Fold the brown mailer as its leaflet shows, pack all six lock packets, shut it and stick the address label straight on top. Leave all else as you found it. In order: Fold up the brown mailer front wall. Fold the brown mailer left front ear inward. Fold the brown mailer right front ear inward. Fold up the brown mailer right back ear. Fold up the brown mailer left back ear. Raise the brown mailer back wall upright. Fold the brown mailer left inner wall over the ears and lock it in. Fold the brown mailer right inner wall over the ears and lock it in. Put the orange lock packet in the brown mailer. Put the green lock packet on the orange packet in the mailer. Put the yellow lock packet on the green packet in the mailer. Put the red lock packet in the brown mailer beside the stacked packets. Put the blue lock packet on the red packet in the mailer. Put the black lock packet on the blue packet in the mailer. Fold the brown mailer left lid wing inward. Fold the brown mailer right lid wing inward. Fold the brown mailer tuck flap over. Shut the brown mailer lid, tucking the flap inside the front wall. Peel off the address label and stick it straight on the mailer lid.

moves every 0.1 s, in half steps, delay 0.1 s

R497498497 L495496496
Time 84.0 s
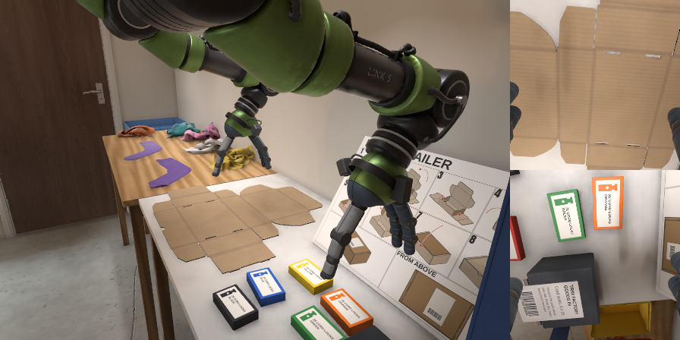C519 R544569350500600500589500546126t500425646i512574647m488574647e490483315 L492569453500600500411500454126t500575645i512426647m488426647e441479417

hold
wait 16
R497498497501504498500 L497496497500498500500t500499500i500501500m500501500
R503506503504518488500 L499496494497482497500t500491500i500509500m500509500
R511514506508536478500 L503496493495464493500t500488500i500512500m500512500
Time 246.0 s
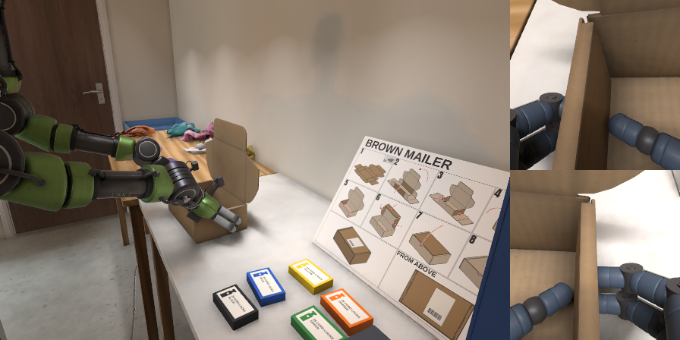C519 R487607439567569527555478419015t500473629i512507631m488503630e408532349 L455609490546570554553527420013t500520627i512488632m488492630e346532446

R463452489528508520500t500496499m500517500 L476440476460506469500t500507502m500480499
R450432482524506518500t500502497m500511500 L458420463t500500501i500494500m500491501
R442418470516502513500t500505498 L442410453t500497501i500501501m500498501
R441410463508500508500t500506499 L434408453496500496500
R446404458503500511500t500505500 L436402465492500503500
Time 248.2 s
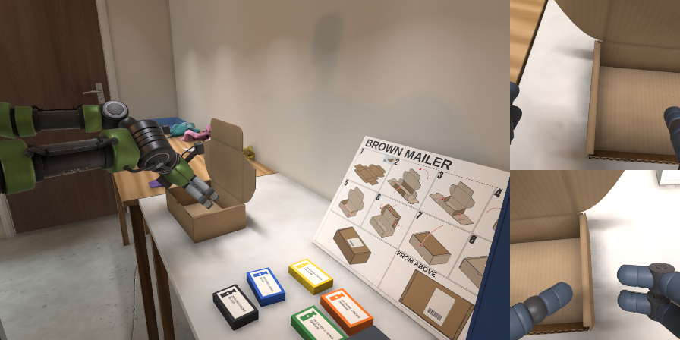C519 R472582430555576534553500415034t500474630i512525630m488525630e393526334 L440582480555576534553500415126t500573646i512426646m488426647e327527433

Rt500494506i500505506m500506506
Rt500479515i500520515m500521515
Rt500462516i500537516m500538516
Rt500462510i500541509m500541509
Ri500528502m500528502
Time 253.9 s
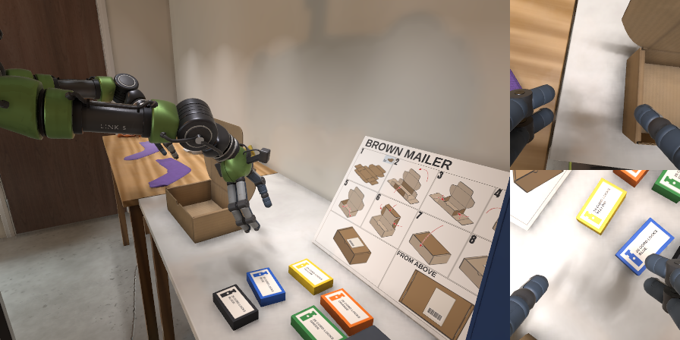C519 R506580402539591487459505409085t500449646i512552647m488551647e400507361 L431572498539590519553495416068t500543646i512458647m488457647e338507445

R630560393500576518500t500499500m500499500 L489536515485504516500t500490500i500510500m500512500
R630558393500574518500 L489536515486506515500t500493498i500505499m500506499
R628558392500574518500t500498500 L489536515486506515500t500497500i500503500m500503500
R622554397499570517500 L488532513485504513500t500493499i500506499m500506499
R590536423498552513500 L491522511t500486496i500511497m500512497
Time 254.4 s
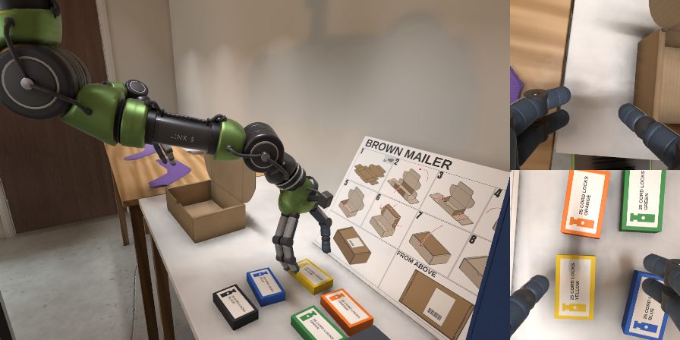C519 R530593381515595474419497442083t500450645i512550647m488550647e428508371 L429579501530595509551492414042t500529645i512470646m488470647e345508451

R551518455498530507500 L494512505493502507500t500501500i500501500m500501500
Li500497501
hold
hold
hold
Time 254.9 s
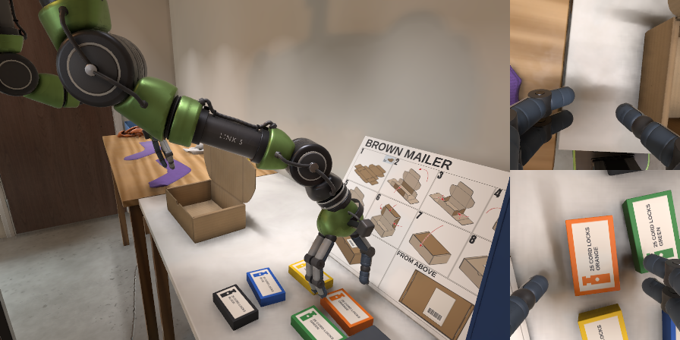C519 R541598372503596472408492462084t500449645i512550647m488550647e446504372 L428582502526597503550490414038t500528645i512473646m488473647e348509454

hold
L500500500
L499500501
L499500501
hold
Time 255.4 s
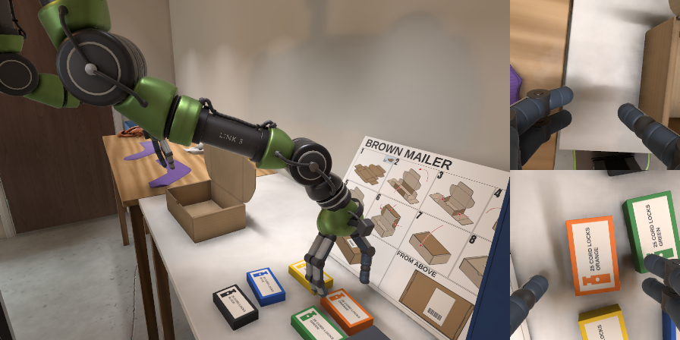C519 R542598372503596471408492462084t500449645i512550647m488550647e447504372 L428582502526597503550490414040t500529645i512472647m488472647e348509454

R497498500 L499500501
hold
hold
R500506500t500504500i500496500m500496500
R500514500t500505500m500495500
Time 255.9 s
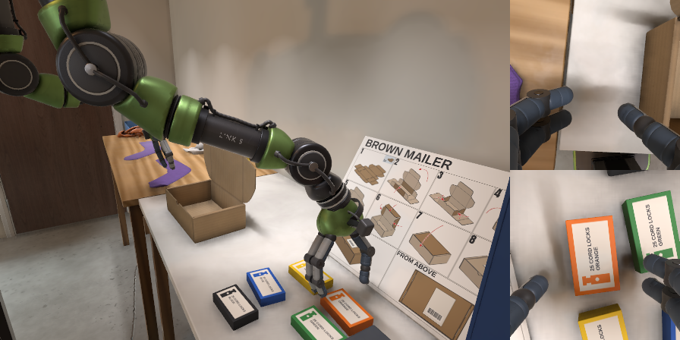C519 R542598372503596471408492462084t500449645i512550647m488550647e447504372 L428582503526597503550490414040t500529645i512472647m488472647e349509454

R499522499t500505500i500495500
R499526499t500505500i500495500m500495500
R497532500t500505500i500495500m500495500
R499534501t500505500i500495500m500495500
R497536500t500505500i500495500m500495500
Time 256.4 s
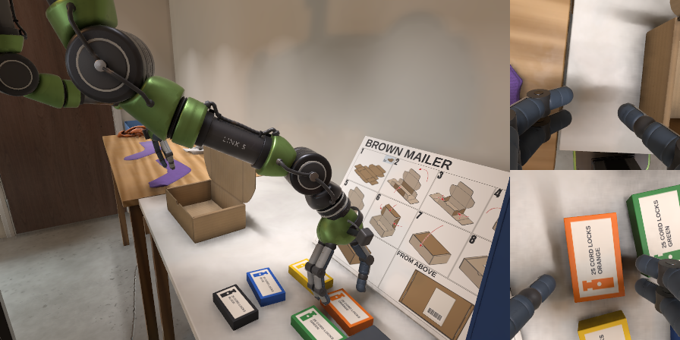C519 R542603372503596471408491462069t500457645i512543647m488542647e450503372 L428582503526597503550490414040t500529645i512472647m488472647e349509454

R500530500t500505500i500495500m500495500
R499522499t500505500i500495500m500495500
Rt500505500i500495500m500495500
Rt500505500i500495500m500495500
Rt500505500i500495500m500495500
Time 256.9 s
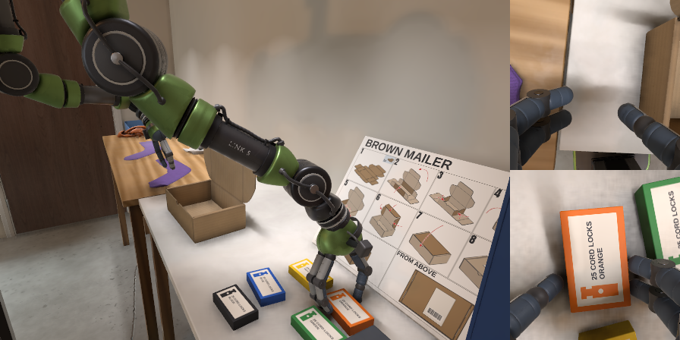C519 R542608372504596471408492462056t500463645i512536647m488536647e455501373 L428582503526597503550490414040t500529645i512472647m488472647e349509454

Rt500505500i500495500m500495500
Rt500505500i500495500m500495500
Rt500502500i500498500m500498500
R494494500t500507499i500495499m500495499
R488464505500496503500t500512497i500491498m500491498
R478432517501488501500t500514497i500490498m500490498
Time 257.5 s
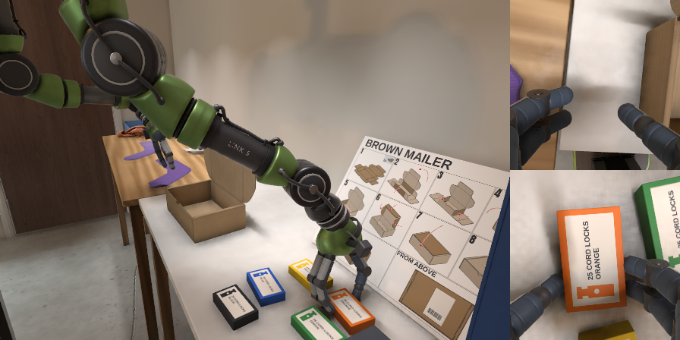C519 R542608372504596471408492462048t500467646i512532647m488532647e455501373 L428582503526597503550490414040t500529645i512472647m488472647e349509454

R446422548500464500500t500514497i500489498m500489498
R407432579500438500500
R379450605500418500500
R368460617500408500500
R367466621501406499500
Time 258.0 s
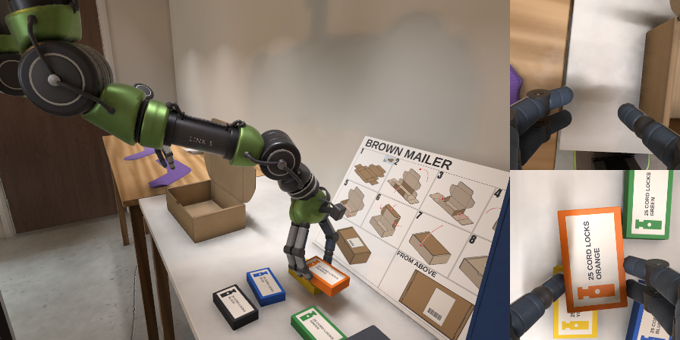C519 R528596384512596474425491435047t500468645i512532647m488531647e433507371 L428582503526597503550490414040t500529645i512472647m488472647e348509454

R366470624501410499500
R366472624503424500500
R368472625501442501500
R369474627501456501500
R369474629501464501500
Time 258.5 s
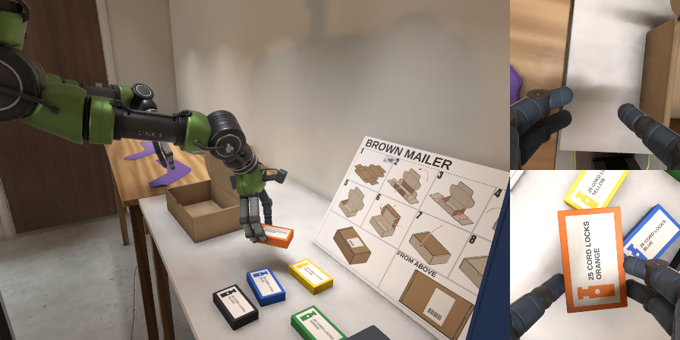C519 R503590408524596483467491406047t500468645i512532647m488531647e411509366 L428582503526597503550490414040t500529645i512472647m488472647e349509454

R370476628501466501500
R370476628501466501500
R373480631501466501500
R377482636501464501500
R386488643501446501500
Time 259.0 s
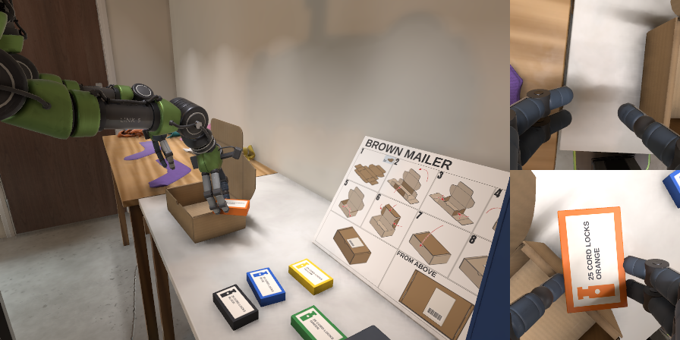C519 R479585433527596488490491401047t500468645i512532647m488531647e408508359 L428582503526597503550490414040t500529645i512472647m488472647e349509454

R399494651501426501500
R411500659501408501500
R424504655503406503500
R446504617503428503500
R467502569
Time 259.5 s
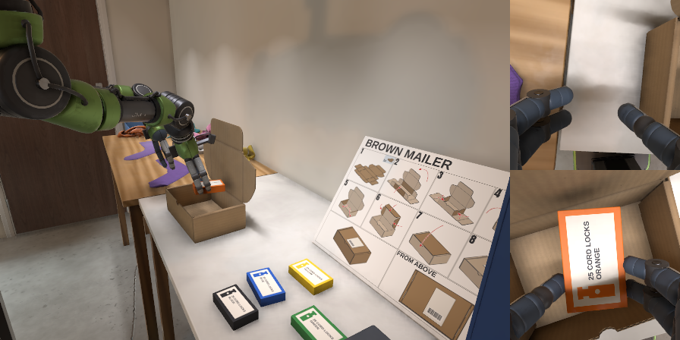C519 R461585463529596502539490409047t500468645i512532647m488531647e417509367 L428582503526597503550490414040t500529645i512472647m488472647e349509454

hold
hold
hold
R499498499503498500500
hold
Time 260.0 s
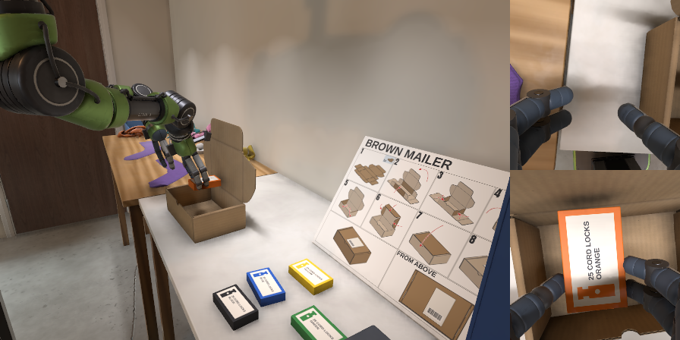C519 R458585469528596507551491414047t500468645i512532647m488531647e419509373 L428582503526597503550490414040t500529645i512472647m488472647e349509454

hold
R500498500500500500500
R499504499
R499536499
R499574496
R499604496
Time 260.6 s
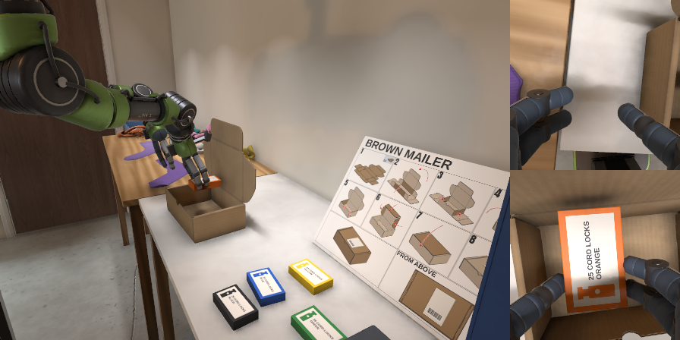C519 R459586469528596507551492414047t500468645i512532647m488531647e419509373 L428582503526597503550489414040t500529645i512472647m488472647e349509454

R499612496
R499592496
R499562496
R499532499
R497514497
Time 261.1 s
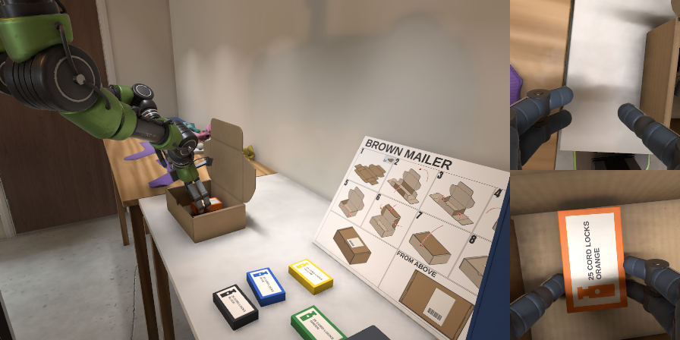C519 R459605469528596507551492414047t500468645i512532647m488531647e422508380 L428582503526597503550490414040t500529645i512472647m488472647e349509454

R499504499
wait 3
Rt500507499i500494499m500494499
Rt500499500i500499500m500499500
Rt500498500i500502500m500502500
Rt500497500i500503500m500503500
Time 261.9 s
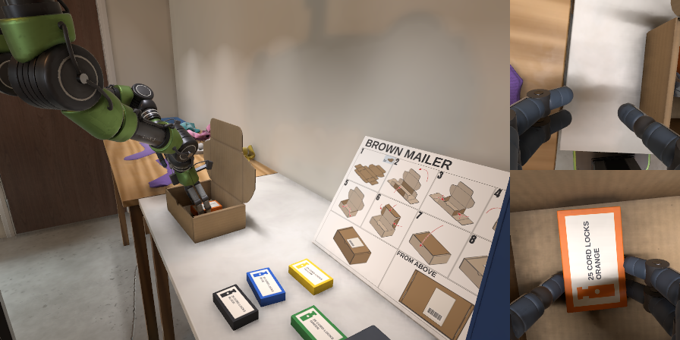C519 R459607469528596507551492414049t500466645i512533647m488532647e423508381 L428582503526597503550489414040t500529645i512472647m488472647e349509454

Rt500497500i500504500m500504500
Rt500494500i500506500m500506500
Rt500494500i500504500
Rt500494500
Rt500495501
hold
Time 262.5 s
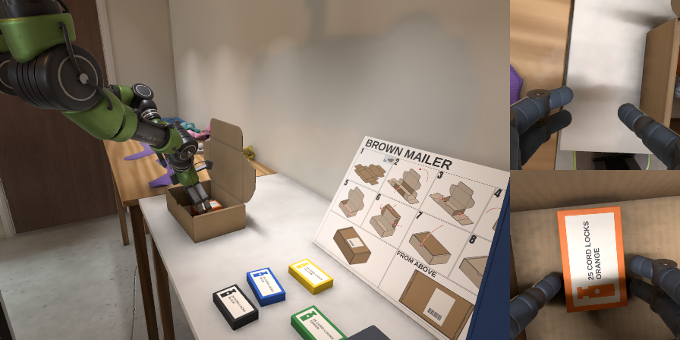C519 R459607469528596507551492414061t500460645i512538647m488539647e423508381 L428582503526597503550490414040t500529645i512472647m488472647e349509454

hold
Rt500498500
Rt500499500
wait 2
R499454499t500489500i500510500m500509500
R500406497499502499500t500486499i500511500m500511500
R508374485500510500500t500490500i500510500
R519376464500524500500t500498500
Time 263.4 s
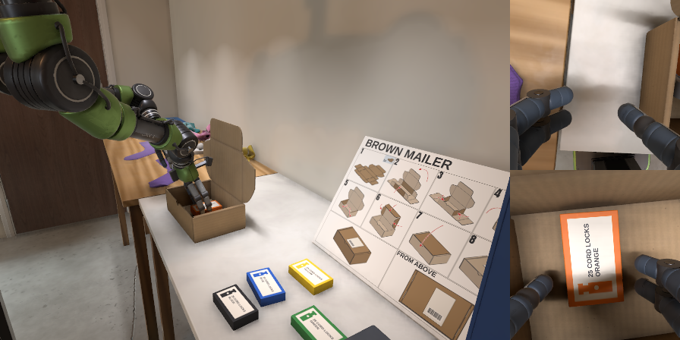C519 R459602469528596508551492414078t500450646i512545647m488545647e421508378 L428583503526597503550489414040t500529645i512472647m488472647e349509454

R544412426504554502500
R567452392507580502500t500502500
R582484366508600503500
R591498355508606503500t500501500
R593504351507596502500
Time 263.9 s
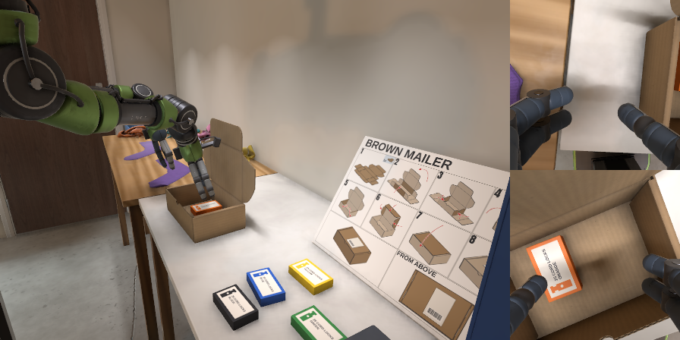C519 R467586455527596500518495402084t500448646i512550647m488550647e415509364 L428582503526597503550489414040t500529645i512472647m488472647e349509454

R594508350506578500500
R593514348503552497500
R591518347500530497500
R591520347500516497500
R591520347499510499500
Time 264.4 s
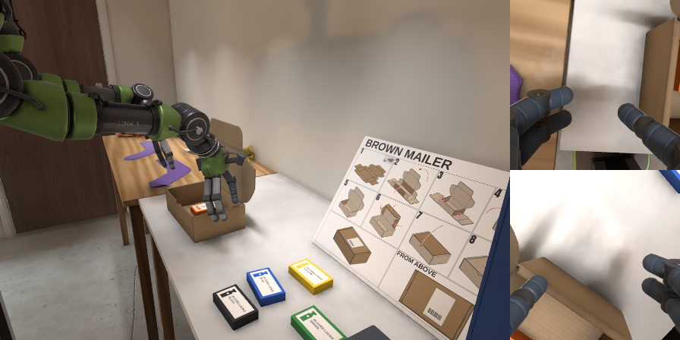C519 R486588426523597491470499405084t500449646i512550647m488550647e406508358 L428582503526597503550489414040t500529645i512472647m488472647e349509454

R591520347499514499500
R593520348501522499500
R593522348501538499500
R591522347503554500500
R593522346503566500500
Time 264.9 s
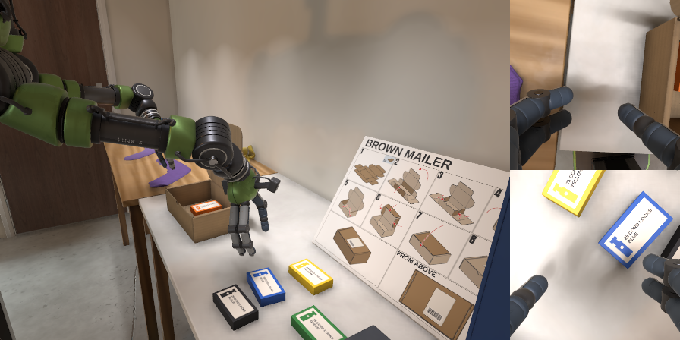C519 R503592397522597490458500409084t500449646i512550647m488550647e405508365 L428582503526597503550489414040t500529645i512472647m488472647e349509454

R593522346504572502500
R594520347504574502500
R588520355504572502500
R565514392501552501500
R537508436
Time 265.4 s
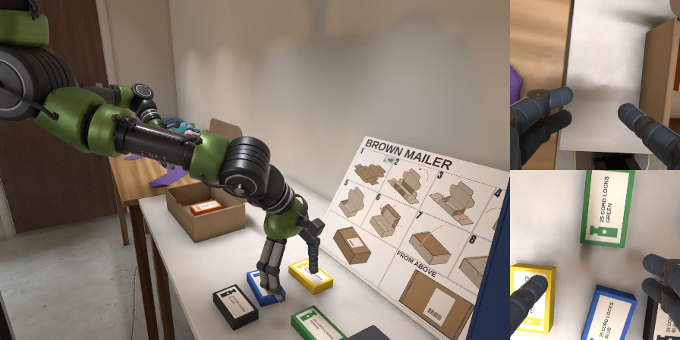C519 R522596368514598485422502437084t500449646i512550647m488550647e420509368 L428582503526597503550490414040t500529645i512472647m488472647e349509454

hold
hold
R499496496499502499500
R499498499
R499500499t500504500i500497500m500496500
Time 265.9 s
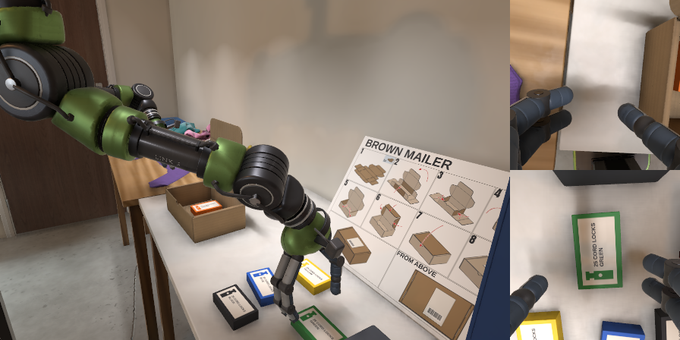C519 R526597360512598483415501448084t500449646i512550647m488550647e425508368 L428582503526597503550490414040t500529645i512472647m488472647e349509454

R497512497500502500500i500496500
R498526494500504500500t500504500i500496500m500496500
R495540494t500505500i500496500m500495500
R496548496i500496500
R496544498t500505500i500496500m500495500
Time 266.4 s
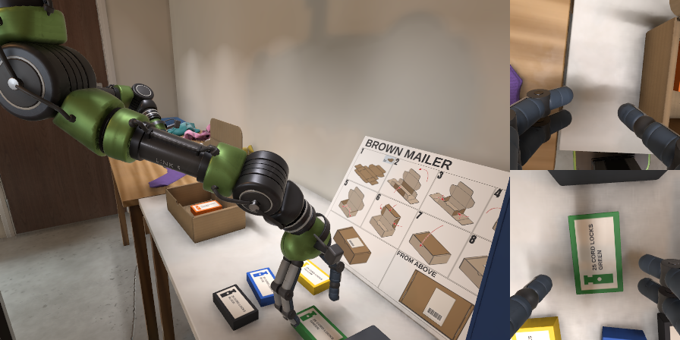C519 R526600359512598483414502449075t500453646i512546647m488545647e427508368 L428582503526597503550490414040t500529645i512472647m488472647e349509454

R499536499t500505500i500495500m500495500
Rt500505500i500495500m500495500
Rt500505500i500495500m500495500
R497502500t500505500i500495500m500495500
R497500500t500505500i500495500m500495500
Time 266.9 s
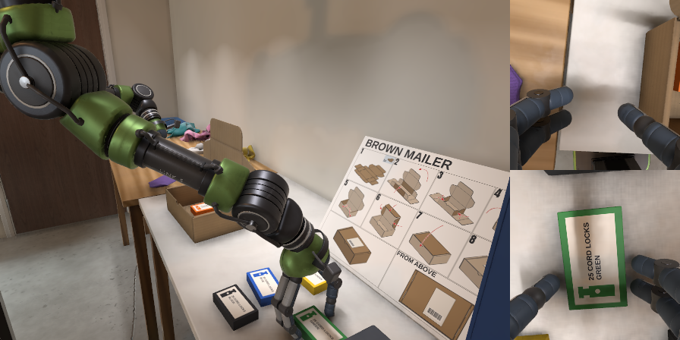C519 R526607359512598483414501449061t500460646i512539647m488538647e431508367 L428582503526597503550490414040t500529645i512472647m488472647e349509454

Rt500505500i500495500m500495500
Rt500505500i500495500m500495500
Rt500505500i500495500m500495500
Rt500501500i500494500m500499500
Rt500503499i500498499m500498499
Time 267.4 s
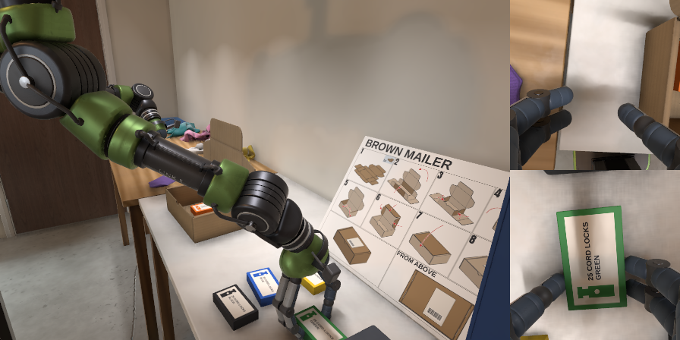C519 R526607359512598483414501449049t500466646i512533647m488533647e431508367 L428582503526597503550490414040t500529645i512472647m488472647e349509454

R499492501t500508498i500495499m500494499
R493462507500498500500t500514497i500492498m500490498
R483430520500490500500t500514497i500490498m500489498
R457424554500468500500i500489498m500488498
R428438593500444500500t500513497
R403458623500426500500
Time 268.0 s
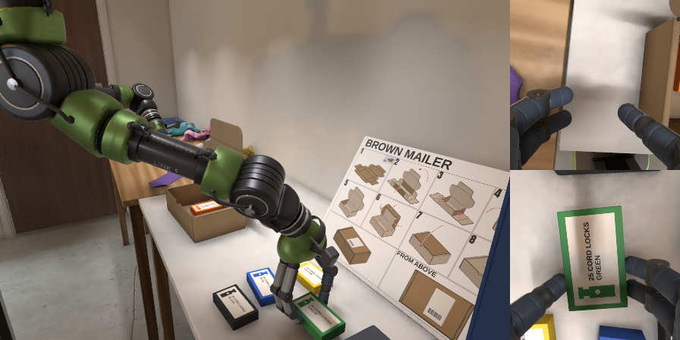C519 R524600362513598483416501445047t500468645i512532647m488532647e424509368 L429582503526597503550490414040t500529645i512472647m488472647e349509454

R394468637500418500500
R391472642500416500500
R392474644503416500500
R392474644503424500500
R392474644503438500500
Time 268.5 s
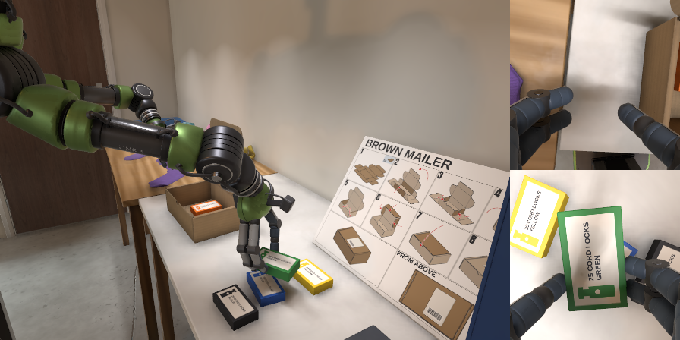C519 R505593388519598491454501411046t500468645i512532647m488532647e406508367 L428582503526597503550490414040t500529645i512472647m488472647e349509454

R391474642501470501500
R392474638501504501500
R398476633501526501500
R407478630503536500500
R414480635506516498500
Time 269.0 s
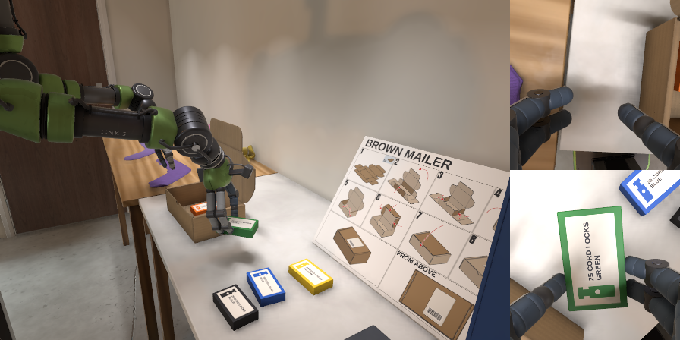C519 R485588415520598493471499404046t500468645i512532647m488532647e400506357 L428582503526597503550490414040t500529645i512472647m488472647e349509454

R420482645507470499500
R421488655506424500500
R424492661503394503500
R426494664501382501500
R429494667503376503500
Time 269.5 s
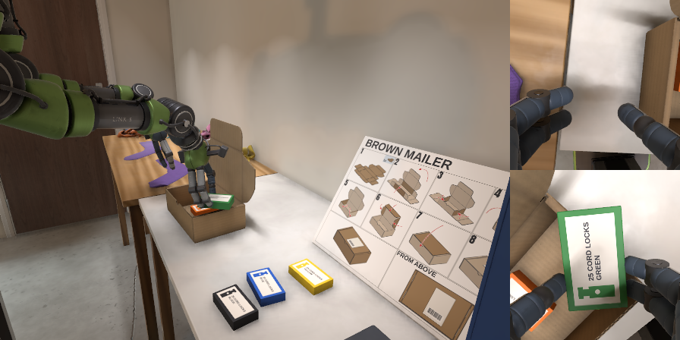C519 R469585443521598498491500400046t500468645i512532647m488532647e409508357 L428582503526597503550490414040t500529645i512472647m488472647e349509454

R440494647504392502500
R458494601505426503500
hold
R490496519503484503500
hold
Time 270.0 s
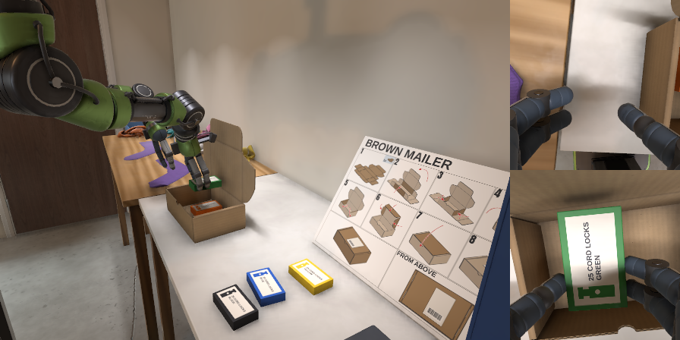C519 R459585468518598511551501414046t500468645i512532647m488532647e419509372 L428583503526597503550489414040t500529645i512472647m488472647e349509454

hold
hold
R499530499
R499560499
R497584497
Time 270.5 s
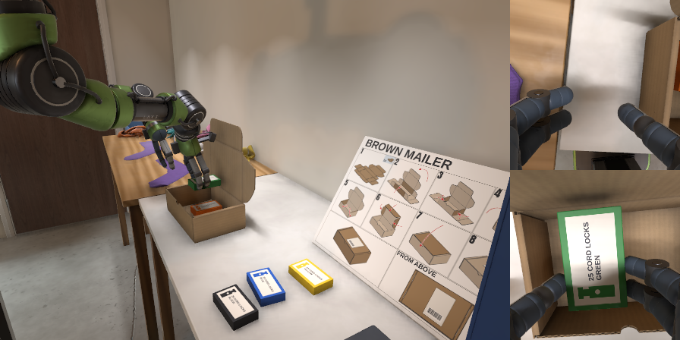C519 R459585469517598512553502415046t500468645i512532647m488532647e420509373 L428582503526597503550490414040t500529645i512472647m488472647e349509454

R497584497
R497568497
R499546499
R499526499
hold
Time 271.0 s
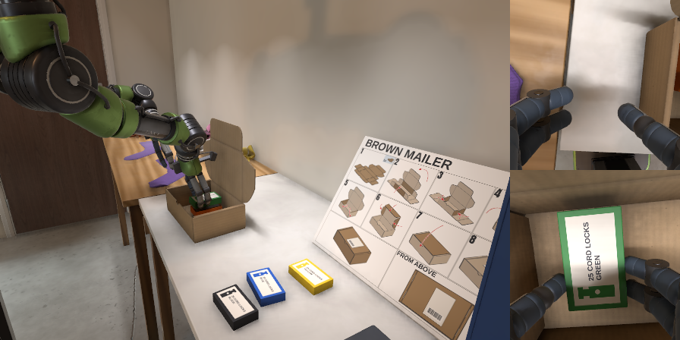C519 R458600469516598512553502415046t500468645i512532647m488532647e422508378 L428582503526597503550490414040t500529645i512472647m488472647e349509454

hold
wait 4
R499498496
hold
hold
hold
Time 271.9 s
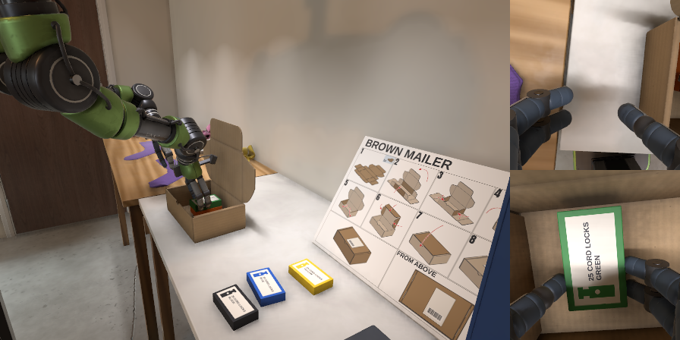C519 R458601468516598512553502415046t500468645i512532647m488532647e422508378 L428582503526597503550489414040t500529645i512472647m488472647e349509454

hold
Rt500506499i500494499m500494499
Rt500501500i500499500m500499500
Rt500498500i500502500m500502500
Rt500498500i500503500m500503500
Rt500497500i500504500m500504500
Rt500494500i500506500m500506500
Ri500504500m500504500
hold
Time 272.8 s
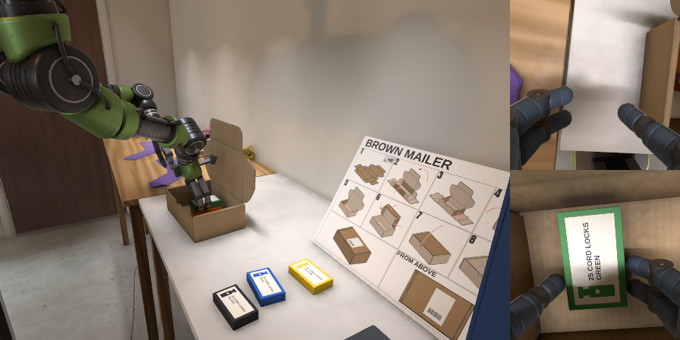C519 R458601468517598512553502415056t500464645i512537647m488537647e422508378 L428582503526597503550490414040t500529645i512472647m488472647e349509454

hold
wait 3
R499452499t500492500i500508500m500508500
R502410493500504500500t500489500i500511500m500511500
R519398467501526499500t500490500
R537418433500554497500
